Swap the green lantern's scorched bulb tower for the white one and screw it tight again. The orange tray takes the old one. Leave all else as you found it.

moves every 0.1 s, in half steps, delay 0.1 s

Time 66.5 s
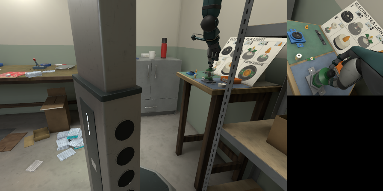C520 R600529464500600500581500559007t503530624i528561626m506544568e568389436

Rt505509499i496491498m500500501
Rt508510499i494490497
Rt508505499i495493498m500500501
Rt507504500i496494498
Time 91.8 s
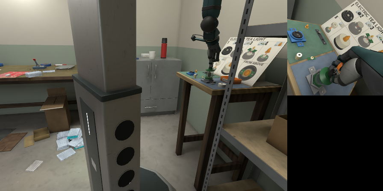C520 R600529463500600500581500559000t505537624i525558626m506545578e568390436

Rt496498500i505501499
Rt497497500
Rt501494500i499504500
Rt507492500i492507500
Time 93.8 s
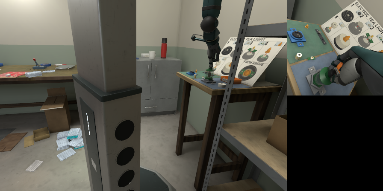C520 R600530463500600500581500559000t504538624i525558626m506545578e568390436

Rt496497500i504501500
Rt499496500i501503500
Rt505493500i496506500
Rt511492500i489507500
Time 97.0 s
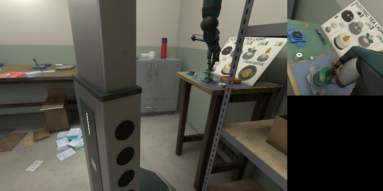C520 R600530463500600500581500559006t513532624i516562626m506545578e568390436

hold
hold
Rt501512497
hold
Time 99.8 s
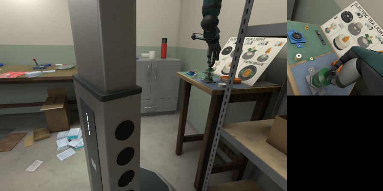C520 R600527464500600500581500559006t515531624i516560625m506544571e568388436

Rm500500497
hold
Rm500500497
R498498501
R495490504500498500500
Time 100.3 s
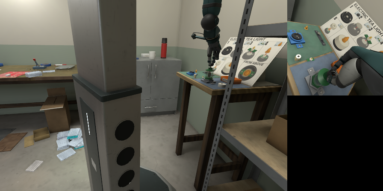C520 R600527464500600500581500559006t515531624i516560625m507544566e568387436

R492486510t502511497m500500497
R483498521500494500500
R474518534500490500500
R465544544500486500500m500501498
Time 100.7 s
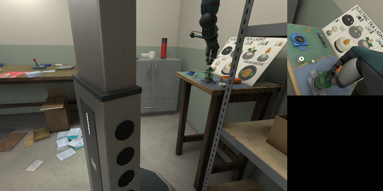C520 R596527468500600500578500563006t515531624i516560625m507544564e566387439

R462564548500486500500
R467578539500488500500
R476580529500492500500
R487570515
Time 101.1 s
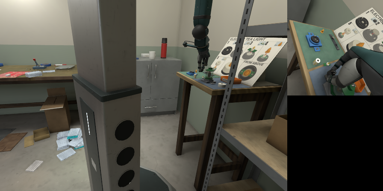C520 R590542476500600499572501569007t515531624i516560625m507545563e562402445

R494554507
R498536501502500499500
R498524501
R500512500
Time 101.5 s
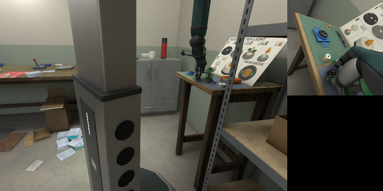C520 R589551477500600500572500569007t515531624i516560625m507545563e561411445

hold
hold
R500500500
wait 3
Rt501509498i501492498
Rt500504499i500497499
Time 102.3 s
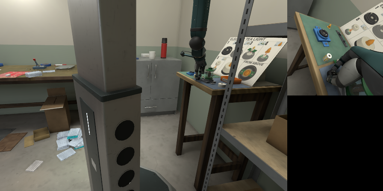C520 R589551477500600500572500569007t515531624i516560625m507545563e561411445

Rt500499500i500501500
Rt500497500i500503500
Rt500495500i500504500
Rt500492500i500508500m500499504
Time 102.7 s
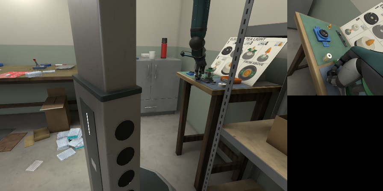C520 R589551477500600500572500569010t515529624i516563625m507545563e561411445

Ri500509500
Ri500509500m500499508
Ri500508500m500499507
R500488500m499500506
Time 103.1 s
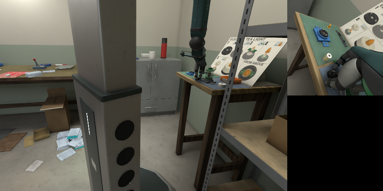C520 R589551477500600500572500569021t515522624i516572625m507544569e561411445

R502470499i499500500m499500504
R504446494500502500500i500497500
R509426487500504500500i500496500
R523418472500508500500
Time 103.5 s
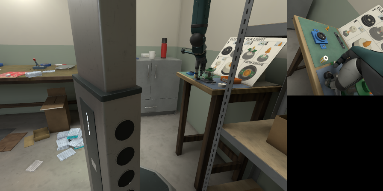C520 R590543476500600500573500569022t515522624i515574625m506543574e562401444

R537420457500512500500
R545438449498514501500
R542462452498514501500
R528494465500510500500
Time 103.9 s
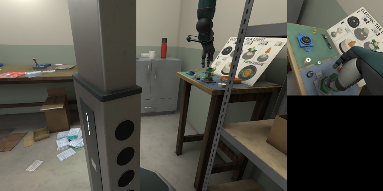C520 R597528467500600500578500562021t515521624i515572625m506543574e567388438

R516516482500506500500
R507526492
R503524497
R501516497
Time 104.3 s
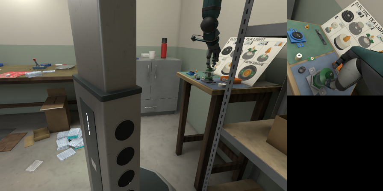C520 R600531464500600500581500559021t515521624i515572625m506543574e569392436

hold
hold
hold
Rt500505500i500496500
hold
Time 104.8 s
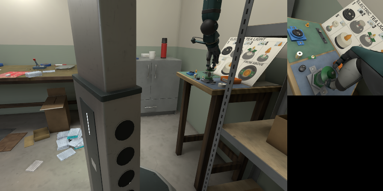C520 R600533464500600500581500559020t515522624i515572625m506543574e569393436

Rt500505500i500496500
Rt500504500i500496500
Rt500504500i500496500
Rt500504500i500496500
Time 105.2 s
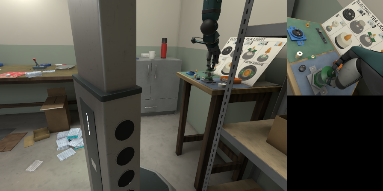C520 R600533464500600500581500559012t515528624i516566625m506543574e569393436

Rt500504500i500496500
Rt500499500i500495500
R500502500t500499500i500495500
Ri500494500
Ri500493500
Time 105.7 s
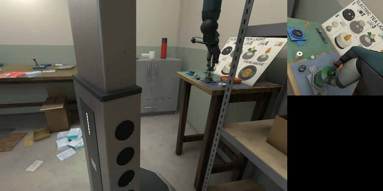C520 R600532464500600500581500559011t515527625i516563626m506543574e569393436

Ri500493500
Ri501491499
Rt500507499i501494498
Rt501511497i502491496m500500498
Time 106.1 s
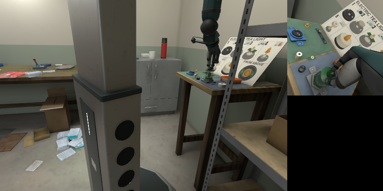C520 R600532464501600500581499559011t515526625i515560627m506543574e569393436

Rt501515496i502488495m501500497
R499498498
R499484498t501513497m500500497
R500470500t501512497m500500497
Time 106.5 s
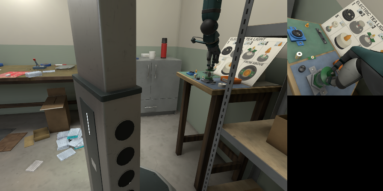C520 R600531464500600500581500559008t515528624i515560626m507544571e569391436

R500458500t501509498i502491497m500500497
R501456502t501506499i501493498m500500497
R505462506m500500497
R514480516
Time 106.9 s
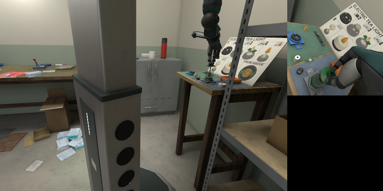C520 R600523464500600500581500559009t515528625i516560626m507544568e567383435

R527502532500498500500
R540528545500496500500
R549550555t501508498
R546568554500498500500t501509498i501492498
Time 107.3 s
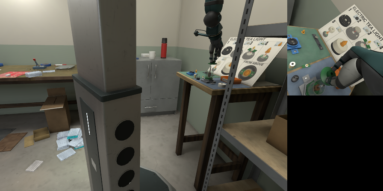C520 R608528473500600500580500561009t515527625i516560626m507544566e567391437

R538580546500498500500t501510498i501491498m500501499
R528584533t501511497i502490497m500501498
R515574518t501512497i502488496m500501498
R504556505t501512497i502487496m500500498
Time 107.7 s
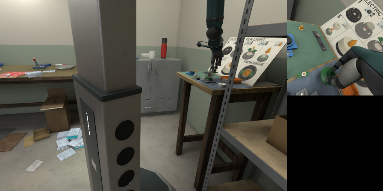C520 R614542480499600499579501561009t515528625i516560626m507545565e567410438

R500536500
R500522500t501511497i502489496
R500510500t500507499i501493498
Rm500500501
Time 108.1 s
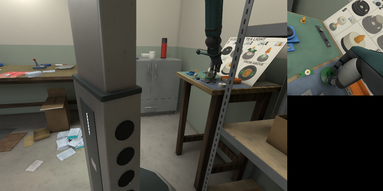C520 R615549480500600500579500561009t515528625i516559626m507545564e566416438

Rt501508498
Rt501511497i501492497
R500500500i501491497
Rm500500499
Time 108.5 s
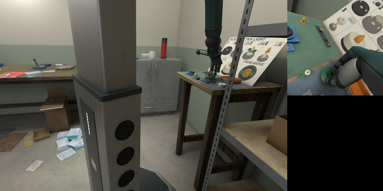C520 R614549480500600500579500561010t515528625i515560626m507545564e566416438

R500500500500500500500
R500500500
hold
Rt501505499i501495499
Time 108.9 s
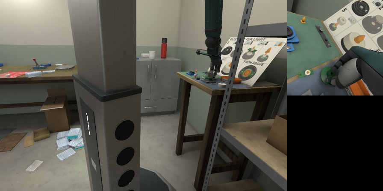C520 R615549481500600500579500561009t515528624i515560626m507545564e566416438

Rt501500500i500499500
Rt500498500i500502500
Rt500496500i500504500
Rt500490500i500513499m500500502
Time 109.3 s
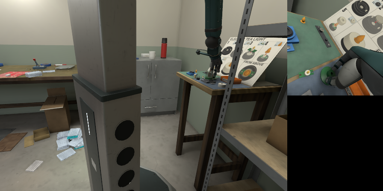C520 R615549481500600500579500561012t515526625i515561626m507545563e566416438

Rm500499505
Rt500498500i500507500m500499504
Ri500501500m500499507
R500492500t500495500i500508500m500500506
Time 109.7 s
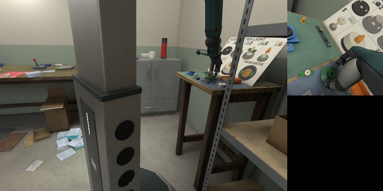C520 R615549481500600500579500561024t515519625i515573626m507544568e566416438

R499476498
R498454496m499500503
R495430494i500502500
R483416481
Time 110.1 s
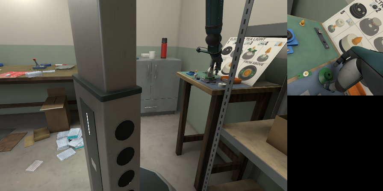C520 R614540480500600500579500561033t515514625i515580626m506543574e567406438

R467412462
R451428445498502501500
R442456434498504501500
R447490441
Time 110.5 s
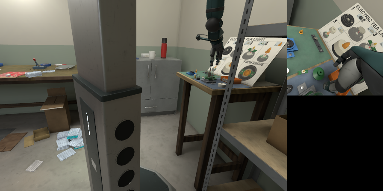C520 R607526471501600500580499561033t515514625i515580626m506543574e567387437

R463522457
R481546478501502502500
R492558493501502502500
R499554498
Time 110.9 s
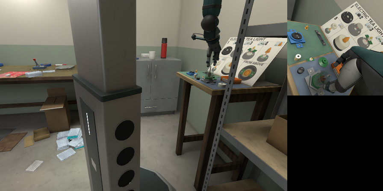C520 R600533464500600500581500559033t515514625i515580626m506543574e569393436

R499538498
R499522498
hold
hold
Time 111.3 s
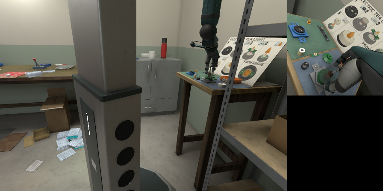C520 R600538464500600500581500559033t515514625i515580626m506543574e569398436

hold
R500498500
Rt500506500i500495500
R499498498
Ri500495500
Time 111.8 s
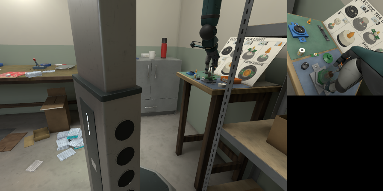C520 R600538464500600500581500559028t515517625i515577626m506543574e569398436

Rt500505500i500495500
Rt500505500i500494500
Ri500494500
Rt500501499i500498499
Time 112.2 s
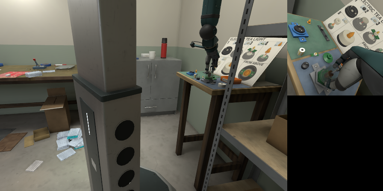C520 R600538464500600500581500559022t515521625i515573626m506543574e569398436

Rt500505499i500495499m500500499
Rt501509498i501491498m501500497
Rt501511498i501490498
R500496500t501511498i501490498m500500497
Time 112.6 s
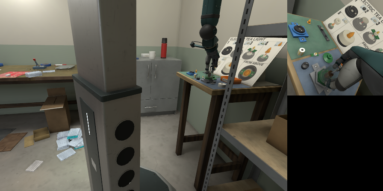C520 R600538464500600500581500559021t515522624i516572625m506543572e569398436

R500480500t501511498i501490498m500500497
R500462500m500500497
R502442499m500500497
R500432500
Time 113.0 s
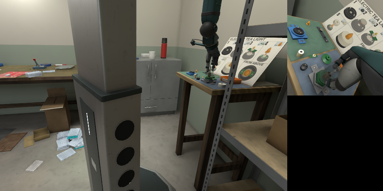C520 R600531463500600500581500559020t515522624i516571625m506543568e568391436

R500430500m500500497
R500440496
R496460477500504500500
R491486456500508500500m500501498
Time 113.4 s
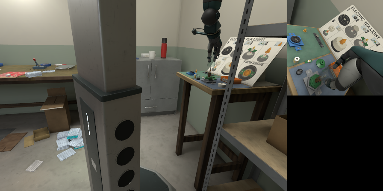C520 R600519463500600500581500559020t515522624i516571625m506543566e567379434

R487520433500512500500
R488548420500514500500
R489576426498512501500m500501498
R490592443498510501500
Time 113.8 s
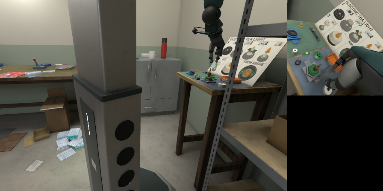C520 R597525449500600500586500551021t515522624i516571625m506544564e573386429

R495590465500506500500
R499576483
R499552494
R499532498
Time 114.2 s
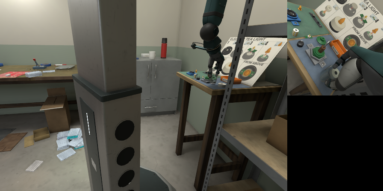C520 R596542443500600500588500548021t515522624i516571625m506545562e575402427

R500514500
hold
R502500499
hold
hold
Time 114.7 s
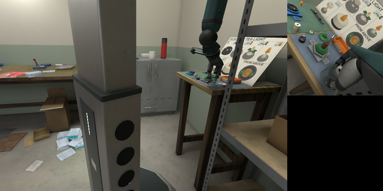C520 R596545443500600500588500548022t515522624i515572625m506545562e575404427

hold
Rt500505499i500495499
Rt499500500i500499500
Rt500498500i500502500
Rt500496500i500504500
Rt500492500i500508500m500499503
Rt501492500i500508500m500499506
Rt501495500i500505500
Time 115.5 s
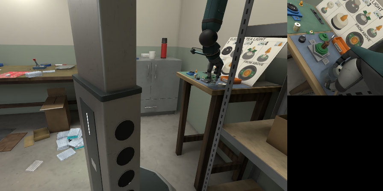C520 R596545442500600500588500548033t515514624i515580625m506544566e575404427

Ri500501500m500500506
Rm500500506
hold
R500490500m500500503
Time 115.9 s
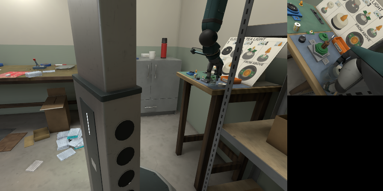C520 R596545442500600500588500548034t515513624i515580625m506544573e575404427

R500476500
R502456510m500500501
R505438526500496500500
R509434549500490500500t500512500i500488500
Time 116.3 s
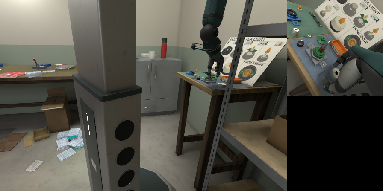C520 R596537445500600500587500549034t515513624i515580625m506544574e574396428

R513440573500486500500
R513456582500486500500t500511500
R512476576500488500500t500503499
R509502553500492500500t500502500
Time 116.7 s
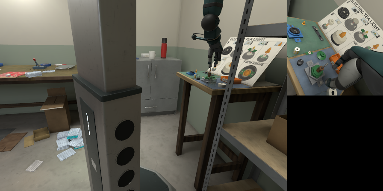C520 R599527460500600500582500557017t516524624i515569625m506544574e569387434

R504526529500496500500i500497500
R500542511500498500500t500505499i500493498m500500498
R500550504t500501500i500498500m500499500
R498548501i500502500m500500501
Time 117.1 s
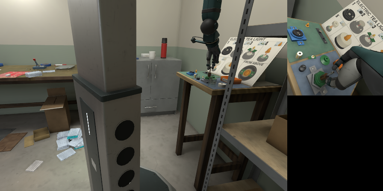C520 R600536464500600500581500559012t516527624i516565625m506543573e569395436

R498536501
R500520500
hold
hold
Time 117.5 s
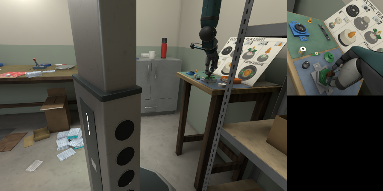C520 R600540464500600500581500559015t515526624i516568625m506544575e569400436

hold
Rt500504500i500496500
hold
Rt500504500
Rt500504500i500496500
Ri500496500
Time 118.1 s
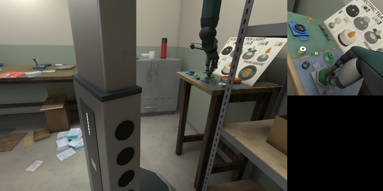C520 R600540464500600500581500559007t516531624i516563625m506544575e569400436

Rt500503500i500496500
Rt499504500i500496500
Rt499500500i500499500
Rt500503499i500496499m500500499
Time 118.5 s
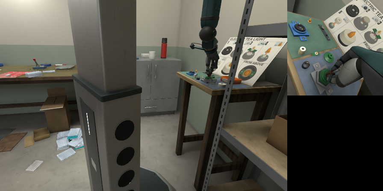C520 R600540464500600500581500559005t515532625i516561626m506544575e569400436

Rt501507498i501493498m500500497
Rt502510497i502491497
Rm500500497
R500492500t501510497i501490497m500500497
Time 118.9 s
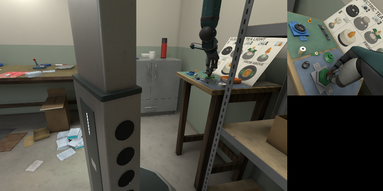C520 R600540464500600500581500559003t515533624i516559625m506544572e569400436

R500478500m500500497
R500464500m500500497
R500458500m500500497
R500452500
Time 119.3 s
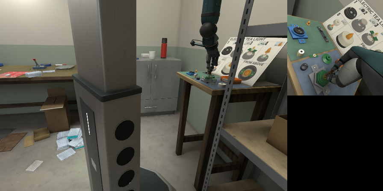C520 R600534464500600500581500559003t515534624i516559625m507544568e569394436

R500452500m500500497
R500452500
R500452500m500500497
R509458500
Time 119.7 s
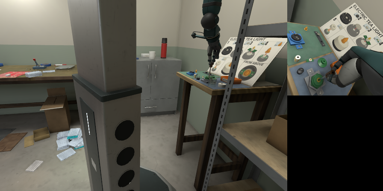C520 R600522464500600500581500559003t515534624i516559625m507544565e567384435

R527468506498502501500
R552484509500506500500m500501498
R579500515500508500500
R593518517500508500500
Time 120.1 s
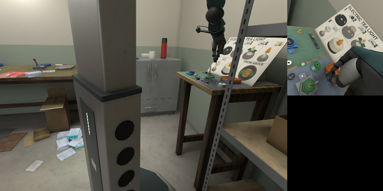C520 R610519466500600500583500556004t515534624i516559625m507545563e569382433

R598532517500508500500
R591544516500508500500
R577552511
R556550508499504498500
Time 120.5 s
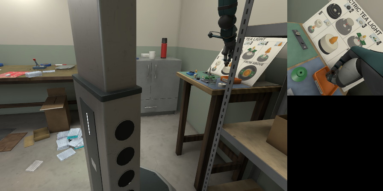C520 R629528469499600500585501552004t515534624i516559625m507545563e573396431

R530542504
R512528501
R504514498
hold
